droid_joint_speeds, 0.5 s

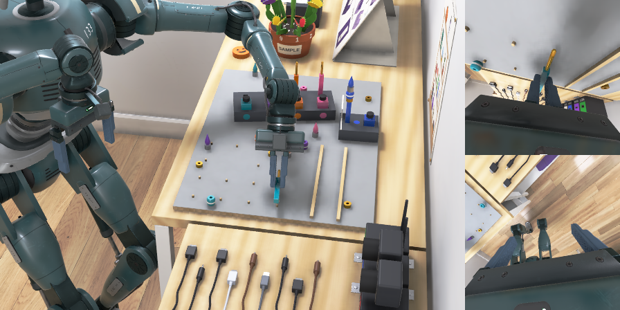R joints 129 50 -101 114 -60 97 -116, 368 -195 1089, 0 0 -100, 0 -100 0, 110. L joints 76 52 -86 90 -85 52 154, 555 194 853, 28 -47 -84, 85 52 0, 11. Torso joints 342. Base. Camera 1330 -985 1967, -49 64 -59, 80 60 -1

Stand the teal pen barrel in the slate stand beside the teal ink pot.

[0.00, 0.00, 0.00, 0.00, 0.00, 0.00, 0.00, 0.00, 0.19, 0.07, 0.02, 0.00, 0.19, 0.63, -0.62, 1.00, 0.000, 0.000, 0.000, 0.000]
